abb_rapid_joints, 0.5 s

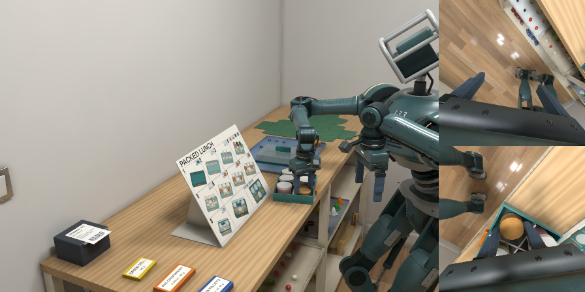R joints 85 26 -93 107 -96 87 -29, 403 -55 46, 1 -1 -100, 93 36 1, 51. L joints 111 77 -87 122 -72 107 -132, 337 327 220, 0 0 -100, 0 -100 0, 110. Torso joints 383. Base. Camera 841 1389 751, -8 -94 -34, -99 10 -3
T_ROB_R: MoveAbsJ [85.2,25.7,-92.7,107.0,-96.3,87.2,-29.4], vmax, fine, tool0;
T_ROB_R: g_MoveTo 50.8;
T_ROB_L: MoveAbsJ [111.3,77.1,-86.6,122.2,-72.3,107.4,-132.0], vmax, fine, tool0;
T_ROB_L: g_MoveTo 110.0;
Set_torso [383.3];
Set_base [0.0,0.0,0.0];

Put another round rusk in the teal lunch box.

T_ROB_R: MoveAbsJ [84.0,25.5,-93.6,106.8,-97.8,86.2,-29.1], vmax, fine, tool0;
T_ROB_R: g_MoveTo 49.0;
Set_base [-0.2,0.0,0.0];
